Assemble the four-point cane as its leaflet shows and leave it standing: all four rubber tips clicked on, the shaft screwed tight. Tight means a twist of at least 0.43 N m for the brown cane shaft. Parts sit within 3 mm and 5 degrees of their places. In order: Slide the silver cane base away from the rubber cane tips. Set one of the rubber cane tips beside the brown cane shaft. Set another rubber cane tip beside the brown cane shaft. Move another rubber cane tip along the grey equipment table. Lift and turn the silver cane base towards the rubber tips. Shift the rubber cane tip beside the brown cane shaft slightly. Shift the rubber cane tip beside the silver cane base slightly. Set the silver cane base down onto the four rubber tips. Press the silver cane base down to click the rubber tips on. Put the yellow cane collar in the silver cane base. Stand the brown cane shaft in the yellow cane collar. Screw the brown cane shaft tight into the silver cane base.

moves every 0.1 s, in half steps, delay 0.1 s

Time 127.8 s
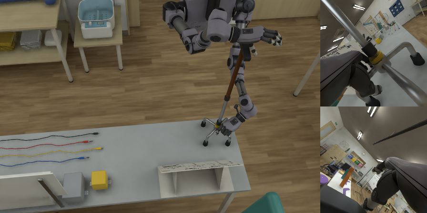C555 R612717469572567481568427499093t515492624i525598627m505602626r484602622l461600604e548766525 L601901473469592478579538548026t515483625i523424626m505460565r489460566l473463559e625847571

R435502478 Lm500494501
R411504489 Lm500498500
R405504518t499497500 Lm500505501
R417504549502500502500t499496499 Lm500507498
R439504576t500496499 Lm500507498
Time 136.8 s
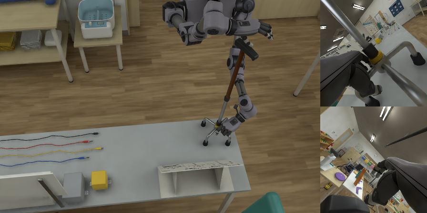C555 R603715478561579494578441518060t515510624i524586626m505585626r486585622l463588609e542751527 L601901473469592478579538548026t515483625i523424626m505461562r489460566l473463559e625847571

R449522521499474520500i500497500 Lm500499510
R455520519499478518500t500507500i500497500m500497500
R471516512t501495501i500498500m500499500 Lm500500508
R488506507500496504500t500497500 Lm500501507
Lm500502505
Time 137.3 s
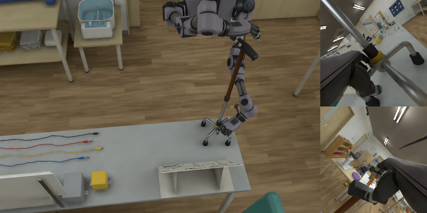C555 R594719482552585501581450531053t515514625i524582626m505582626r486582622l465582609e538743530 L601901474469592478579538548027t515483625i523424626m505459564r489460566l473463559e625847571

Lm500503504
Lm500504503
Lm500504502
Lm500504503
Lm500503504
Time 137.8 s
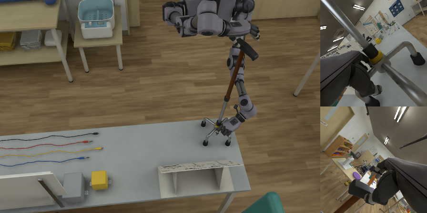C555 R594719481552586501581450531055t515511624i524582626m505582626r486582622l465582609e538742530 L600901473469592478579538548026t515483625i523424626m505461561r489460566l473463559e625847571

Lm500502506
Lm500501508
R500510504500498500500t500504500i500497500m500496500r500497500l501496500 Lm500499509
R502526504500494500500t500505500i500495500m500495500r500495500l501494500 Lm500499510
R502538504500492500500t500505500m500495500r500495500l501494500 Lm500499509
R502540504500490500500t500504500i500495500m500494500r500495500l501494500
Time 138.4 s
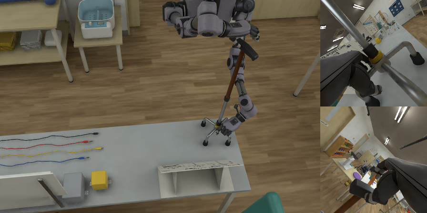C555 R594722482552585502580450533048t515515624i523578626m505578626r486579622l466578609e539748528 L601901474469592478579538548027t515483625i523424626m505460564r489460566l473463559e625847571

R502538504502490498500t500504500i499494500m500494500r500495500l501494500 Lm500501507
R502540502502490498500t500504500i499494500m500494500r500495500l501495500 Lm500502505
R500532502500492500500t500504500i499494500m500494500r500495500l501495500 Lm500504504
R500516504t500499500i499494500m500494500r500499500l501495500 Lm500504503
Ri499494500m500494500l501495500 Lm500505502
